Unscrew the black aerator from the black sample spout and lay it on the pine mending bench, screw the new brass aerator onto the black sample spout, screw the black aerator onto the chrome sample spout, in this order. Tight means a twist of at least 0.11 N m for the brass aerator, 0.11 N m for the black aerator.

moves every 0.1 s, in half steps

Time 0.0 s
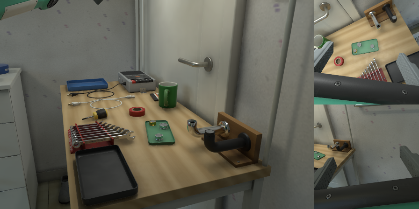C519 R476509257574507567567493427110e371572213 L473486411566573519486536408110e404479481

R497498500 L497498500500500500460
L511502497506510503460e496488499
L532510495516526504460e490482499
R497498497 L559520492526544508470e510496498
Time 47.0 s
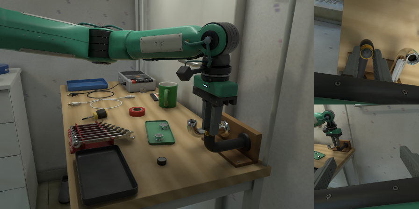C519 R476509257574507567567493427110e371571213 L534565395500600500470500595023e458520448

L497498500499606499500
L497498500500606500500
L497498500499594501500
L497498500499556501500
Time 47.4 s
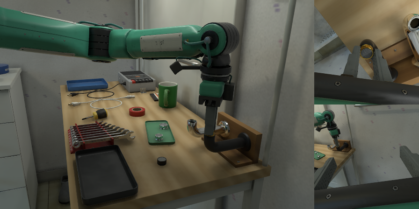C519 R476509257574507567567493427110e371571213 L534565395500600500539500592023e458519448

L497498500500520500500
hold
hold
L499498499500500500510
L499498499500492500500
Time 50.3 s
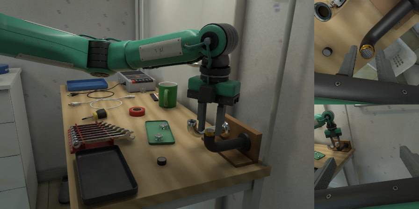C519 R476509257574507567567493427110e371571213 L534565395500600500588500452033e457530445

L499498499500390500500
L499498499500390500500
L497498500501390501500
L497496500501396501500
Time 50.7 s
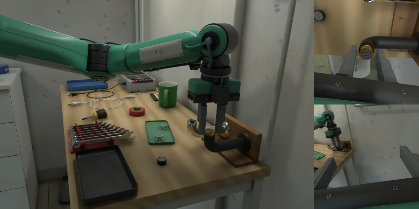C519 R476509257574507567567493427110e371571213 L534565395500600499597500522033e457532443

L497498500500428500500
L497498497500462500467
L497496497500482500500
L499496499501492499500
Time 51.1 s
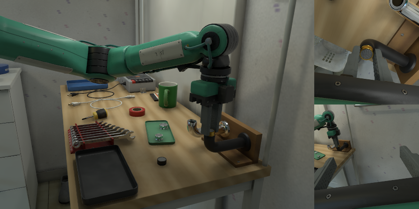C519 R476509257574507567567493427110e371571213 L534566395500600500576500565023e457534443

hold
L497496500500500500500
hold
hold
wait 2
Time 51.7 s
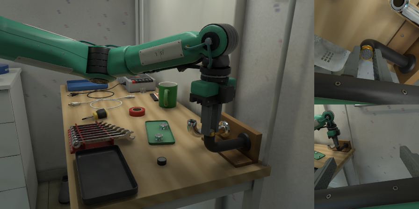C519 R476509257574507567567493427110e371571213 L534566395500600500576500565022e457534443

L497496500500544500500
L497496500500586500500
L497496500499602499500
L497496500499604499500
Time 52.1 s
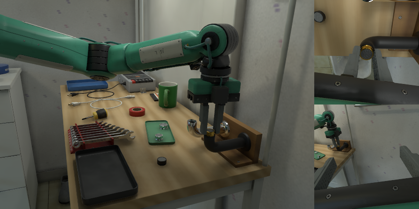C519 R476509257574507567567493427110e371571213 L534566395500600499599500511022e457531444

L497496500500604500500
L497496500500604500500
L497496500499604499500
L497498500499604499500
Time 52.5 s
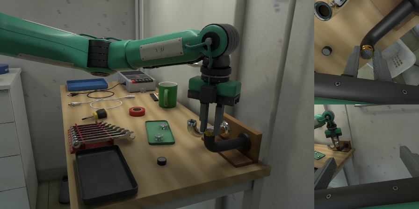C519 R476509257574507567567493427110e371571213 L534566395500600500584500446022e457529445

L497498500499606499500
L497498500500606497500
L497498500499604499500
L496498499499604499500
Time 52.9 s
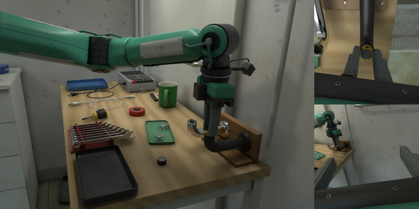C519 R476509257574507567567493427110e371571213 L534566395499600500511500401022e458526446

L496498499499604499500
L496498499499604499500
L497498500499604501500
L497498500499604501500
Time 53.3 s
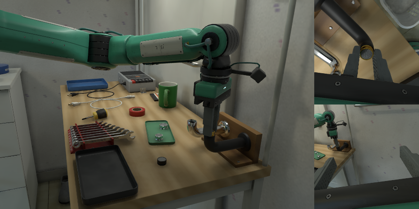C519 R476509257574507567567493427110e371571213 L534566395500600500446500416022e458524446

L497498500497604500500
L497498500497604500500
L497498500500606500500
L497498500500606500500
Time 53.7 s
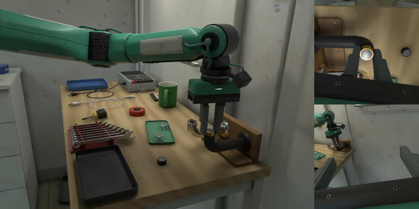C519 R476509257574507567567493427110e371571213 L534566395500600500402500479022e458523447

L497498500500604500500
L497498500500604500500
L497498500500604500500
L497498500500604500500
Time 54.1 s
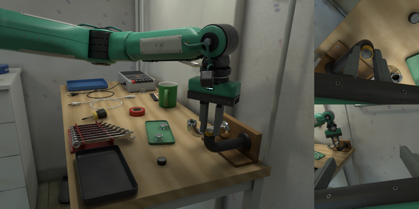C519 R476509257574507567567493427110e371571213 L534566395500600501421500562022e458521448

L497498500499604501500
L497498500499604501500
L497498500499604499500
L497498500499604499500
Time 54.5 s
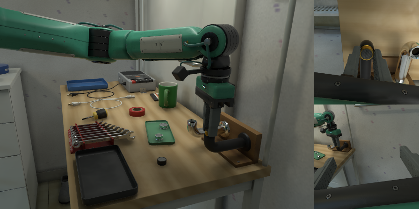C519 R476509257574507567567493427110e371571213 L534566395500600500478500597022e458520448

L499498499499606499500
L499498499499598499500
L499498499500560500500
L499498499500522500500
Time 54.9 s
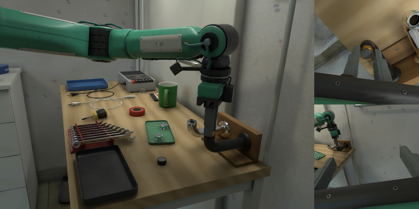C519 R476509257574507567567493427110e371571213 L534566395500600501542499591022e458519448

hold
hold
L497498500500500500511
L499498499500492500500
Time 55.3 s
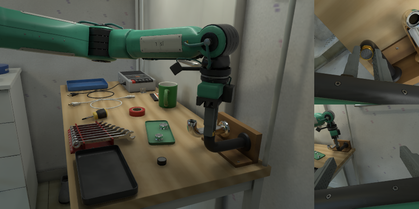C519 R476509257574507567567493427110e371571213 L534566395500600501542499591032e458519448

L499498499500454500500
L496496499500414500500
L496496499500394500500
L497496500500390500500
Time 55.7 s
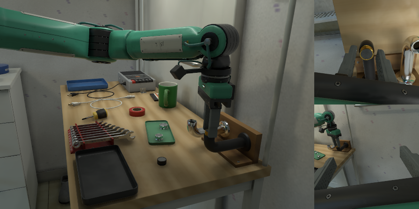C519 R476509257574507567567493427110e371571213 L534566395500600500481500598033e458520448

L497498500500390500500
L499496499500390500500
L499496499501390499500
L497498500503390500500
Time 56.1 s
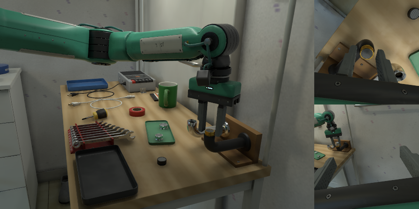C519 R476509257574507567567493427110e371571213 L534566395500600500421500561033e458521448

L496498499501390501500
L497498497500390500500
L499496499500390500500
L497496500500390500500
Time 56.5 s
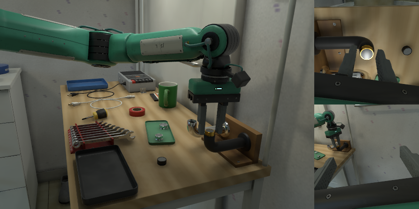C519 R476509257574507567567493427110e371571213 L534565395500600500404500473033e458523447

L496498499501392499500
L496498499503392500500
L499496499501390501500e502520489
L499496499500390500500
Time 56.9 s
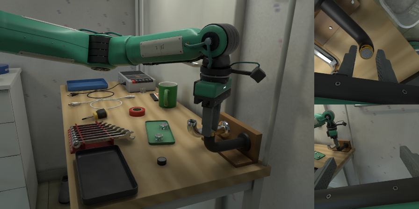C519 R476509257574507567567493427110e371571213 L534566395499600500454500411033e458525446

L497498500500390500500
L497496500503390500500
L497498500503390500500
L497498497500390500500
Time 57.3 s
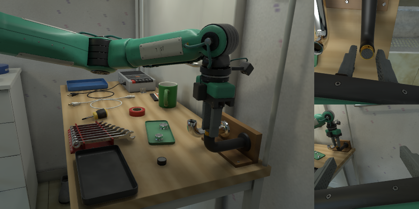C519 R476509257574507567567493427110e371571213 L534566395500600500534500406033e458527446

L499498499500390500500
L497496500501390501500
L497496500501390501500
L499496499500390500500
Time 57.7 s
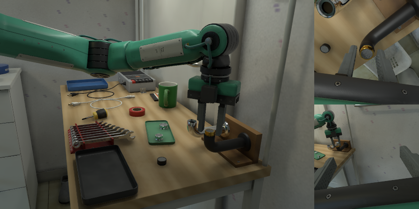C519 R476509257574507567567493427110e371571213 L534565395500600500592500462033e457530445

L497498497501390499500
L496498499501392501500
L497496500501392501500
L497496500501396501500
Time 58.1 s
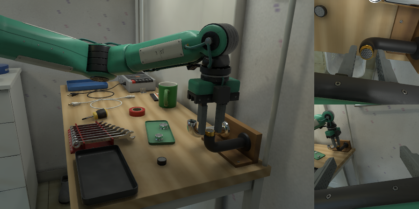C519 R476509257574507567567493427110e371571213 L534565395500600500591500541033e457532443

L499498499500426500500
L499498499500460500467
L497496500500482500500
hold
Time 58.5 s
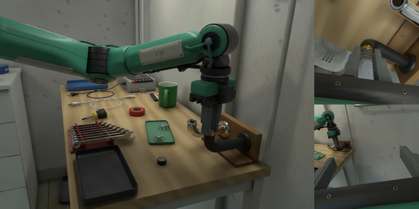C519 R476509257574507567567493427110e371571213 L534566395500600500576500565021e457534443

L497496500501498499500
hold
L499496499500500500500
hold
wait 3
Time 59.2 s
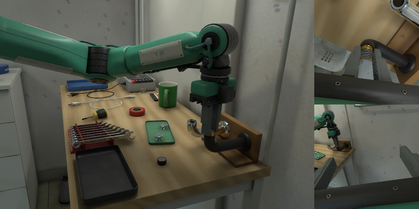C519 R476509257574507567567493427110e371571213 L534566395500600500576500565021e457534443

L497498500500544500500
L497498500500586500500
L497498500499602499500
L497498500499604499500
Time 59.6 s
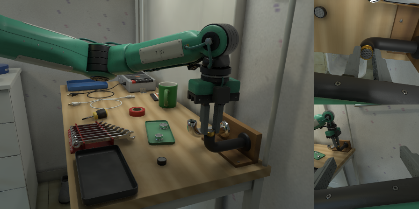C519 R476509257574507567567493427110e371571213 L534566395500600500598500520021e457532444

L497498500500604500500
L499498499500604500500
L499498499499604499500
L497498500499606499500
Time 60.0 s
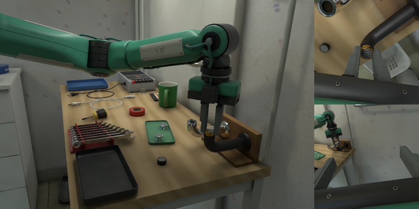C519 R476509257574507567567493427110e371571213 L534566395499600500589501454021e458529445

L497498500499606499500
L496498499499604499500
L496498499499604499500
L496498499499604499500
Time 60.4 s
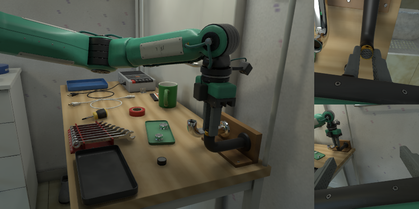C519 R476509257574507567567493427110e371571213 L534566395500600500520500402021e458526446

L496498499499604499500
L496498499497604500500
L497498500499604501500
L497498500500604500500
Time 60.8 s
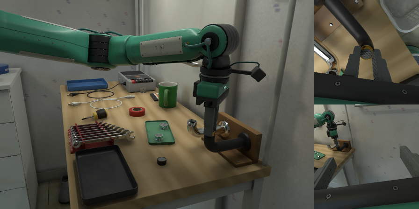C519 R476509257574507567567493427110e371571213 L534566395500600500446500416021e458524447

L497498500499604499500
L497498500499604501500
L497498500500604500500
L497498500500604500500
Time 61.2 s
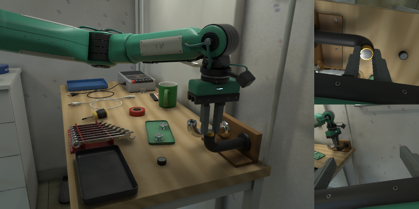C519 R476509257574507567567493427110e371571213 L534566395500600500402500478021e458523447

L497498500500606500500
L497498500500604500500
L497498500500604500500
L497498500497604500500
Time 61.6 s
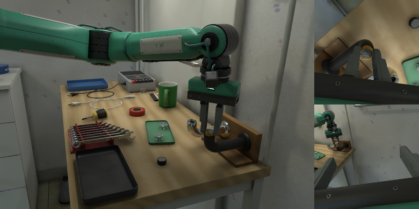C519 R476509257574507567567493427110e371571213 L534566395500600500416500554021e458521448

L497498500497604500500
L497498500500604500500
L497498500500604500500
L499498499499604499500
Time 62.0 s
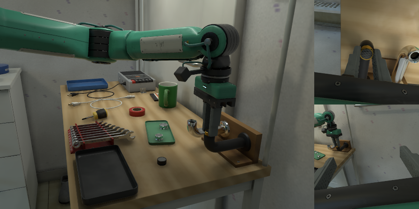C519 R476509257574507567567493427110e371571213 L534566395500600500478500598021e458520448

L499498499499606499500
L499498499499598499500
L499498499499560499500
L499498499499522499500
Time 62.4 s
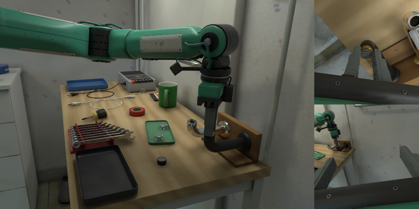C519 R476509257574507567567493427110e371571213 L534566395500600500541500591021e458519448

hold
L499498499500500500500
hold
hold
L499498499500500500512
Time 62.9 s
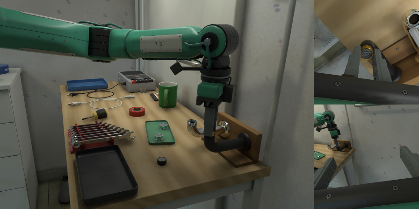C519 R476509257574507567567493427110e371571213 L534566395500600500543500590021e458519448

hold
hold
hold
L496496499499492499500
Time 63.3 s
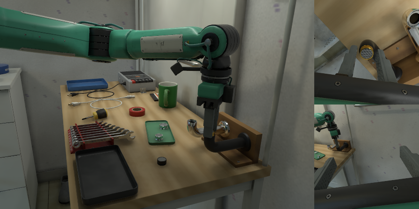C519 R476509257574507567567493427110e371571213 L534566395500600500543500591033e458519448

L496496499500456500500
L497496500500418500500
L499498499500400500500
L497498500501398501500
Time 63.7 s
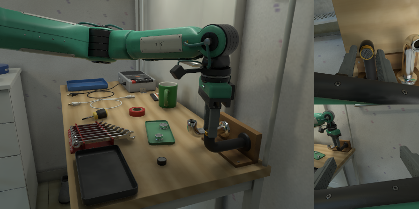C519 R476509257574507567567493427110e371571213 L534566395500600500484500599033e458520448

L497498500501396501500
L497496500501396499500
L497496500501396499500
L497496500501396501500
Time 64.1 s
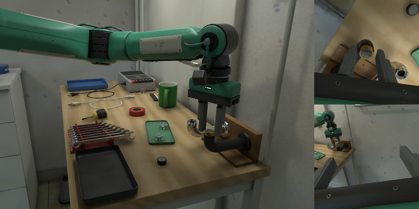C519 R476509257574507567567493427110e371571213 L534566395500600500425500567033e458521448

L497498497501398501500
L497498497500398500500
L497498497501396499500
L497496500501396499500
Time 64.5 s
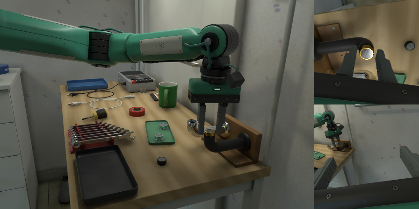C519 R476509257574507567567493427110e371571213 L534566395500600500401500486033e458522447

L497496500500396500500
L497498500500396500500
L499498499501398501500
L499496499501398501500
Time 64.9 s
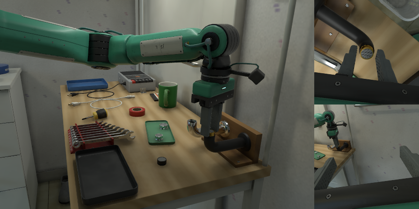C519 R476509257574507567567493427110e371571213 L534566395499600500439499421033e458524447

L496496499501396499500
L496496499501396499500
L497498500500398500500e501520490
L499498499501396501500
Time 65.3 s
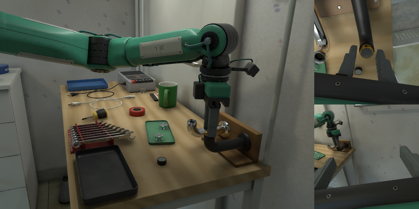C519 R476509257574507567567493427110e371571213 L534566395500600500512500401033e457526446

L499498499501396501500
L499496499501398499500
L497496500501398499500
L496498499501402501500
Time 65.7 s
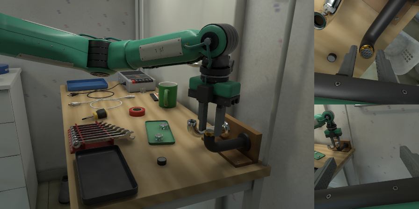C519 R476509257574507567567493427110e371571213 L534565395500600500578500437033e457529445

L497498500501430501500
L497498500500462500467
L499496499500482500500
L499496499500492500500
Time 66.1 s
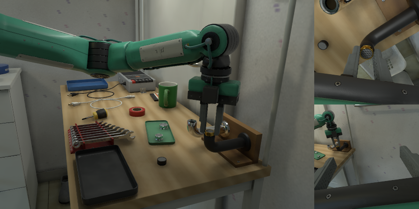C519 R476509257574507567567493427110e371571213 L534566395500600500592500460023e457530444

hold
hold
hold
hold
L496496499500544500500
